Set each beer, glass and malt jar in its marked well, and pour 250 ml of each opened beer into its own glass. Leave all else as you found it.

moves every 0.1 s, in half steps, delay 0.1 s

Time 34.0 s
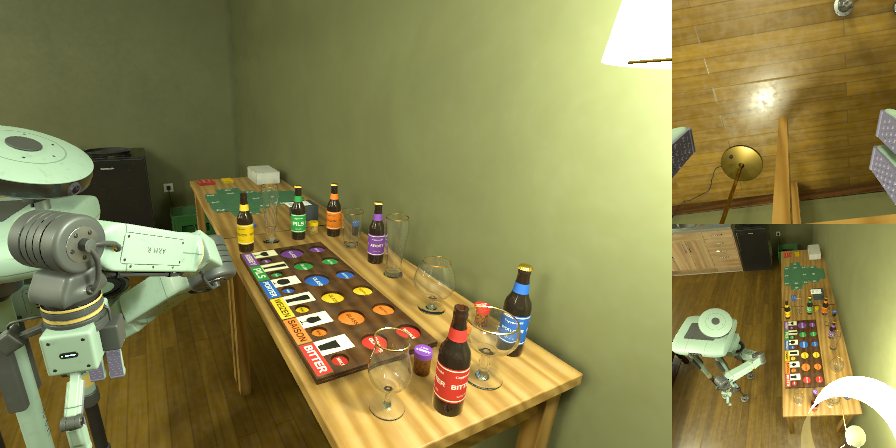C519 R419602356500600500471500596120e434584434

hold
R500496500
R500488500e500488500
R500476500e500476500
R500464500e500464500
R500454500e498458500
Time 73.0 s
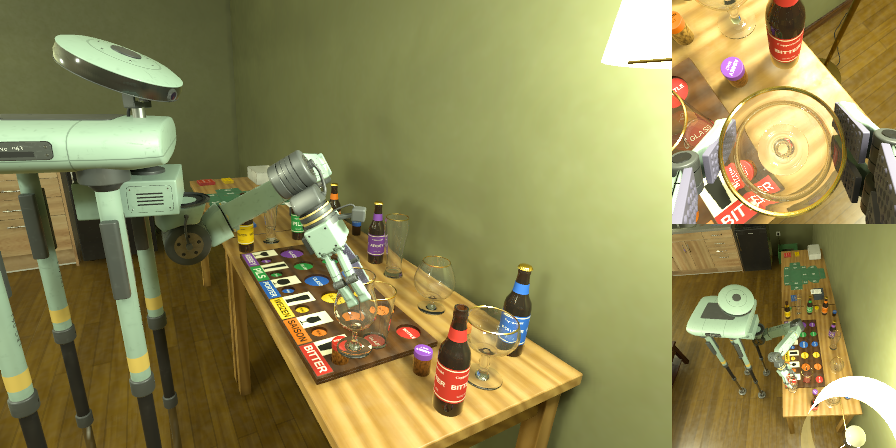C519 R508583421552584488478500402071e479551517

R427448571500516502500
R442470586500516502500e466530580
R459488601502514502500e461548594
R486506607502514500500e440548606
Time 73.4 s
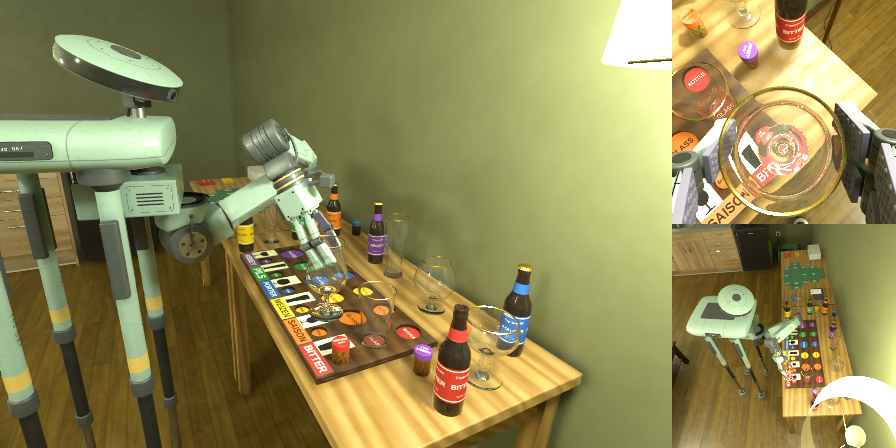C519 R494574437551584482467500406071e471556534

R510516609502514500500e426552609
R529534600500514502500e419556601
R540550591500514502500e430572583
R545558579500514500500
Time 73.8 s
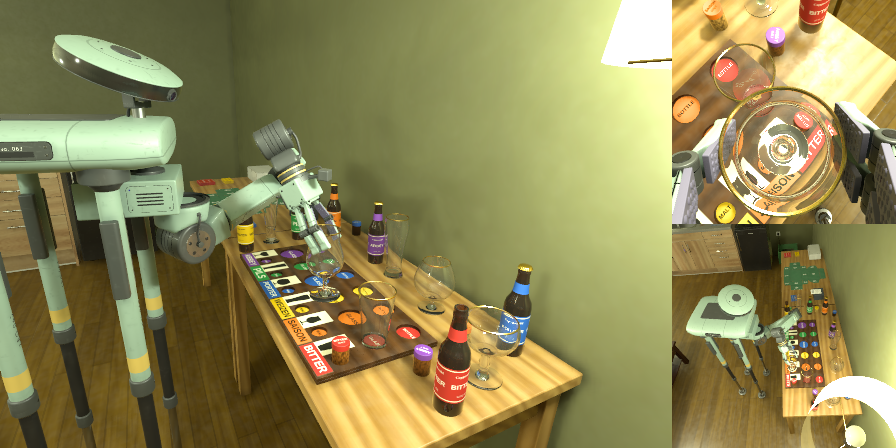C519 R497579458548585477458500409071e456569554

R545562573500514500500
R545564569500512500500
R542562565502510500500
R540564561502510500500
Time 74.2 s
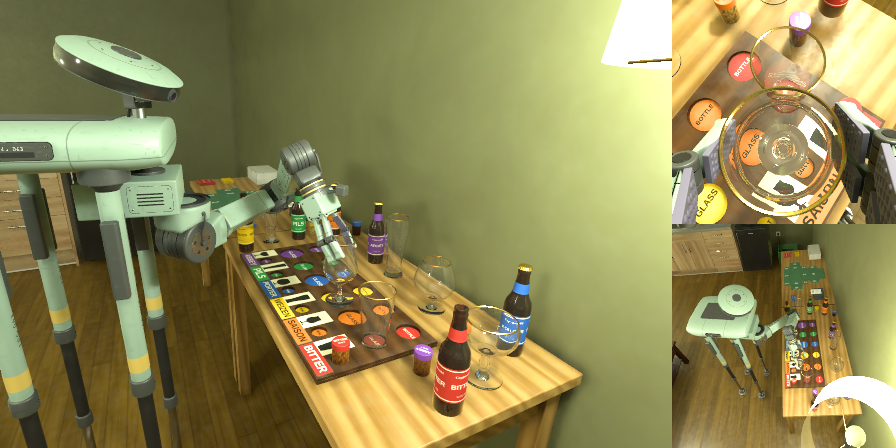C519 R507592473546585473449500414071e448587563

R536562553500510500500
R524558534500506500500
R511548517
R502526504
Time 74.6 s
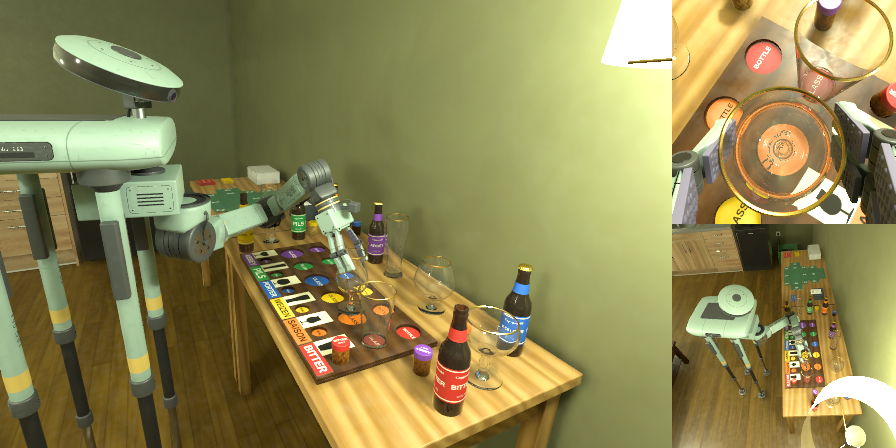C519 R513605482544585470444500417071e442599565

hold
hold
R500498500500502500500
R500500500
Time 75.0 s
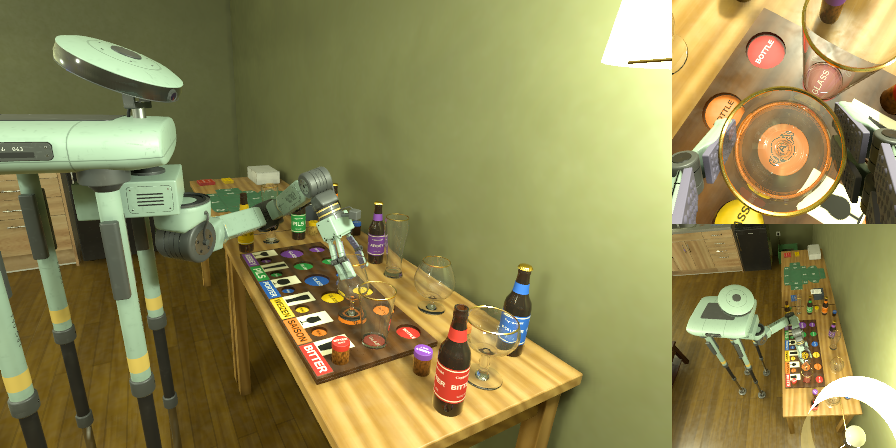C519 R513607482544585470444500417071e442600565

hold
hold
hold
hold
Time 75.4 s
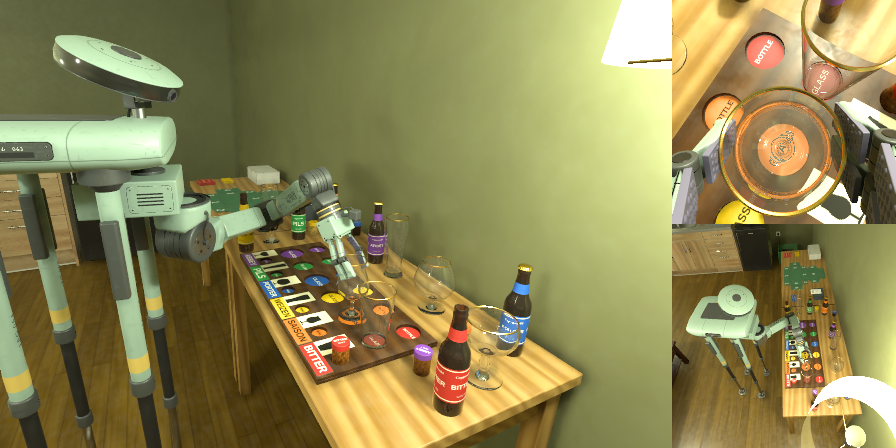C519 R513607482544585470443500418071e442600565

R498504500
R498508498
R500510498
R500508500
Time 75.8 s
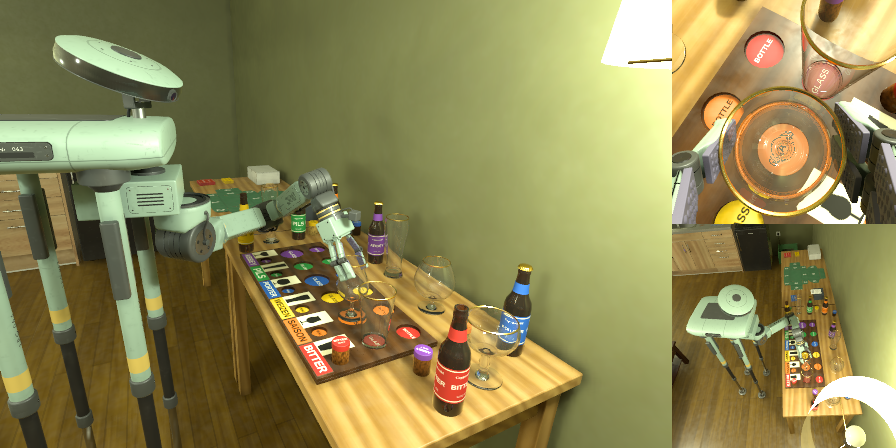C519 R513609482544585470443500417071e442601565

R500508502
R500510502
R500510500
R500508500
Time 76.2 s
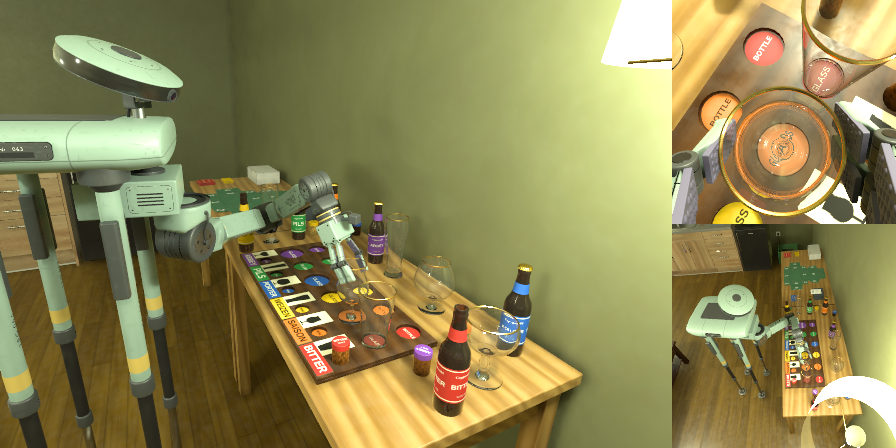C519 R513611482544585470443500418071e441603566

hold
hold
R500500500500500500519
hold
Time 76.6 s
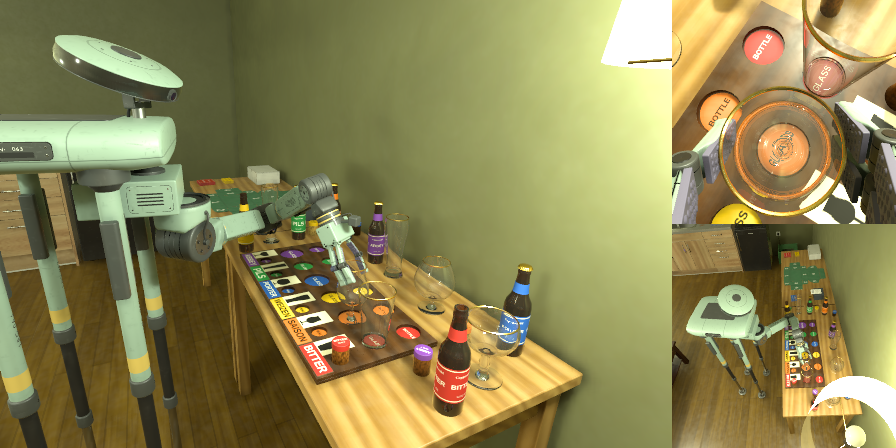C519 R513611482544585470443500417072e441603566

hold
hold
hold
hold
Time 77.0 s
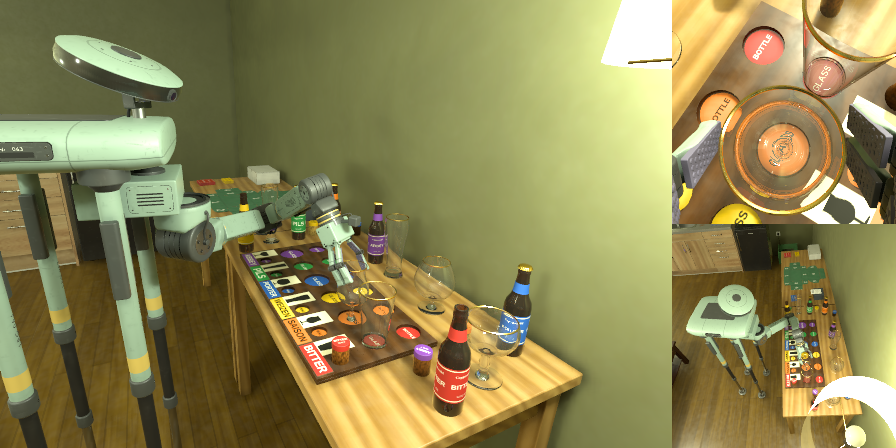C519 R513611482544585470443500417090e441603566

hold
hold
R498478500
R500454498
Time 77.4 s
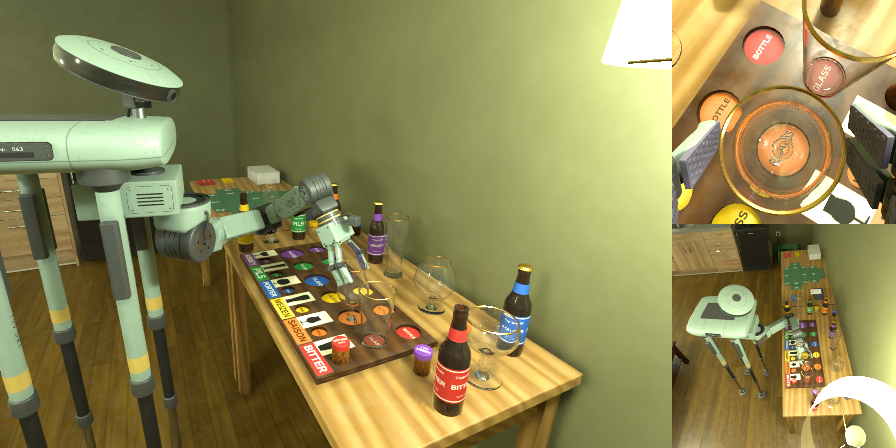C519 R513610482544585470443500417090e441602566

R515442489
R534448474500500502506
R559468458e569462465
R580488443500500500508e577472455
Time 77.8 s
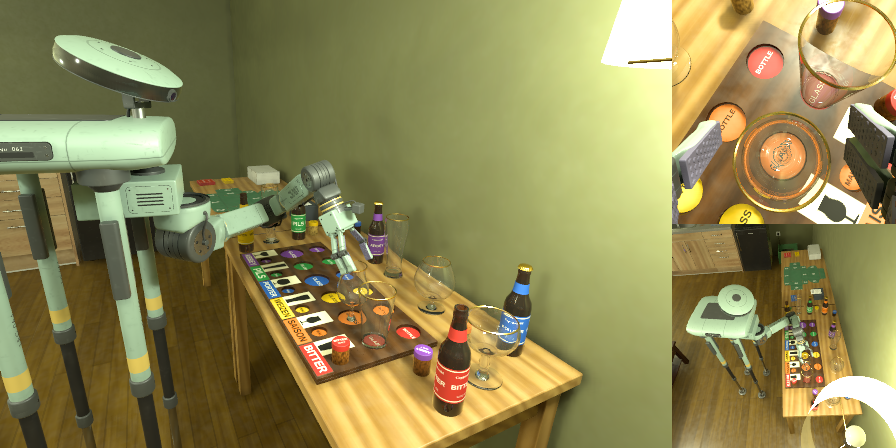C519 R517600479543585470443500417094e450593562

R589502436e580480447
R589504436500498498504e574484445
R584506440
R582504442500500498504
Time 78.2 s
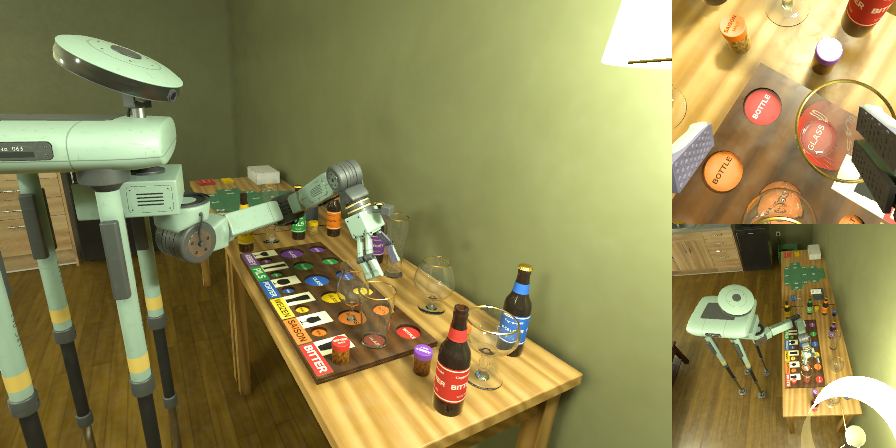C519 R535600466543585470444500417103e466589550

R582506444
R580504443500500498504
R576504447
R574504449500500498504
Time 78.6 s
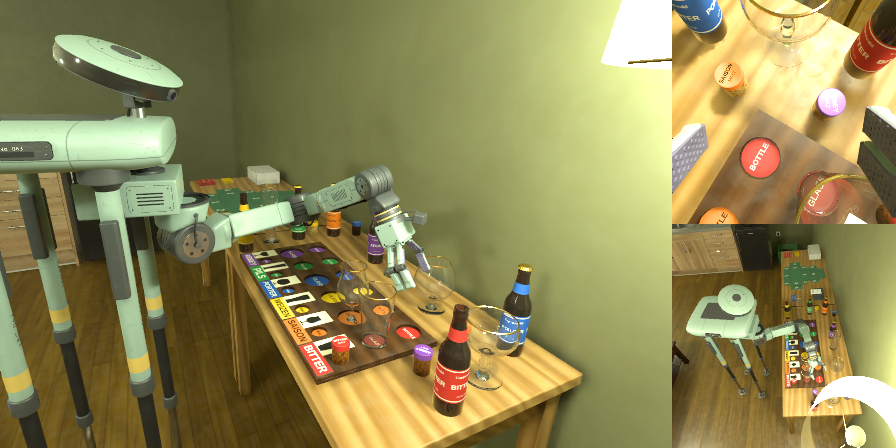C519 R553601453543585470444500417110e477585537

R574504449
R572504449500500498503
R570504451
R567504453498498498503
